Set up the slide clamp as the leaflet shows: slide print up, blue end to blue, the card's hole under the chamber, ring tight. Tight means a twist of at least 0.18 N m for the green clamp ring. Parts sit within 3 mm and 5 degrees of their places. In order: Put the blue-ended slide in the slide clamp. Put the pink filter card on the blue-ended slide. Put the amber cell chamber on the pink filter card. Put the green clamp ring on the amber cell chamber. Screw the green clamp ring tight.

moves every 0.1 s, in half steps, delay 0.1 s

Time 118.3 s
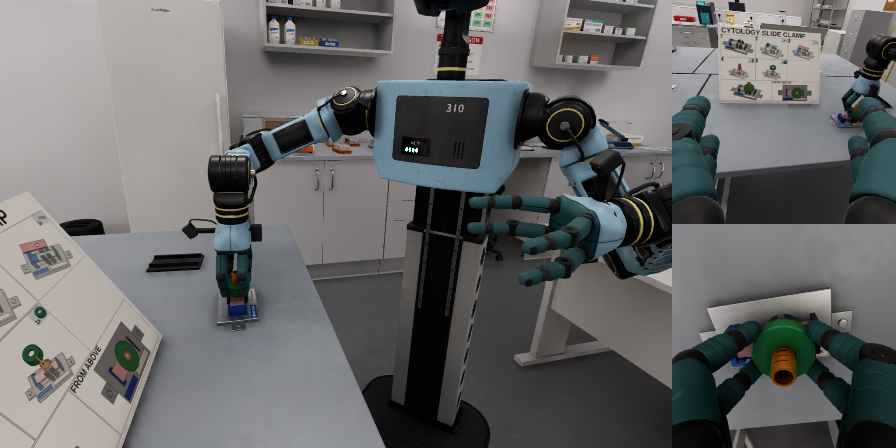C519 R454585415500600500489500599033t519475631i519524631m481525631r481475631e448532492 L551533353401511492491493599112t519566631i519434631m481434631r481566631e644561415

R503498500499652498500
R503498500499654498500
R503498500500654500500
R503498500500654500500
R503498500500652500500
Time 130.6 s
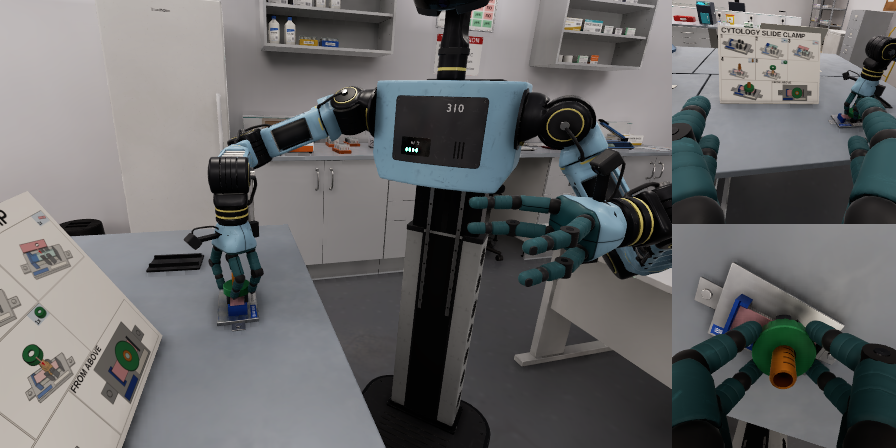C519 R454586415500600500438500578033t519475630i519525630m481525630r481475631e447530492 L551533353401511492491493599112t519566631i519434631m481434631r481566631e644561415

R504498502500654500500
R504498502498654501500
R503498500498654501500
R503498500498652501500
R503498500500652500500
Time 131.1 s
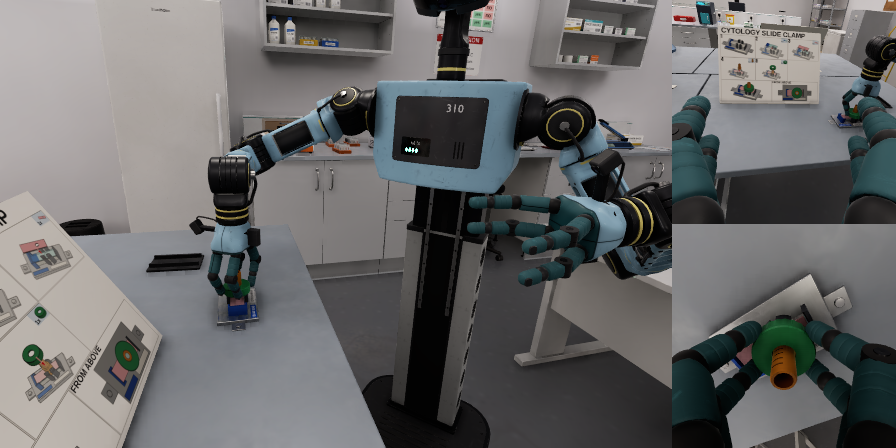C519 R454586415500600500537500593033t519475630i519525630m481525630r481474631e448534492 L551533353401511492491493599112t519566631i519434631m481434631r481566631e644561415

R503498500500652500500
R503498500499654498500
R503498500500654500500
R503498500498652501500
R503498500500652500500
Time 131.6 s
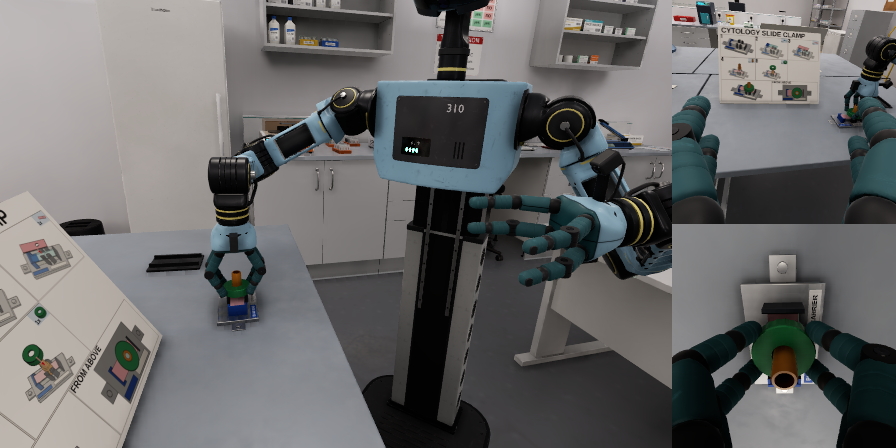C519 R454586416500600500599500515033t519475630i519524630m481525630r481474631e451538492 L551533353401511492491493599112t519566631i519434631m481434631r481566631e644561415

R500498500498652501500
R500498500500628500500
R501498502500584500500
R501498502500542500500
hold
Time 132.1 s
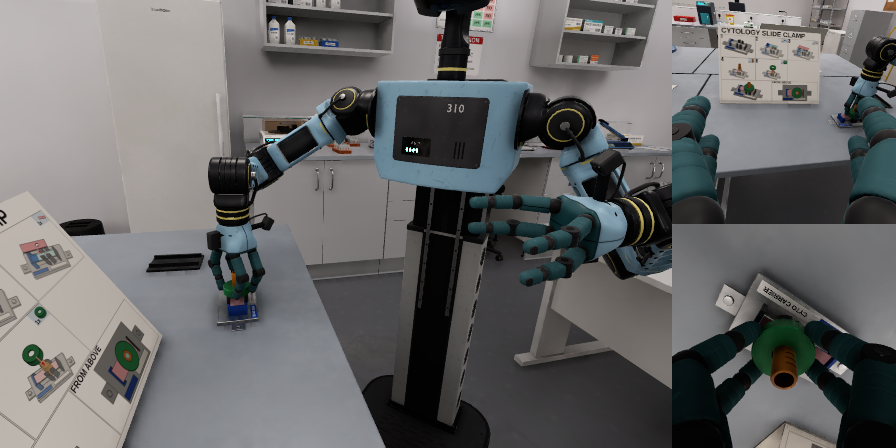C519 R454586415500600500575500434033t519475630i519524630m481525630r481474631e453542491 L551533353401511492491493599112t519566631i519434631m481434631r481566631e644561415

hold
hold
R501496502500500500500t500505499i500491498m500490497r500511497
R501496502500498500500t500502500i500497499m500496499r500504499
R501496502500496500500t500499500i500501500m500501500r500499500
R501490502t500497500i500503500m500503500r500497500
